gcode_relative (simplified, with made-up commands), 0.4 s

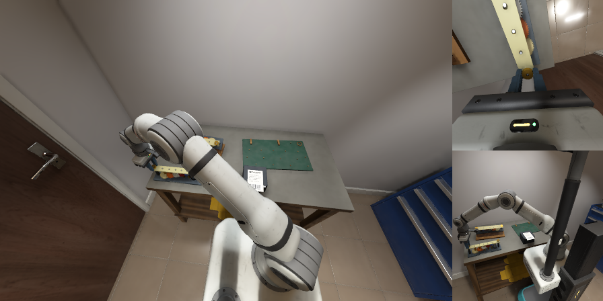R 374 588 93, 0 0 -100, -98 18 0, 22. Base. Head 8 51. Camera -1 160 746, 63 8 -77, 13 -99 0

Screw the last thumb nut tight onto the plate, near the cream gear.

G91 G1 X0.0 Y0.0 Z0.0 A0.0 B0.0 C-5.7 S32.1
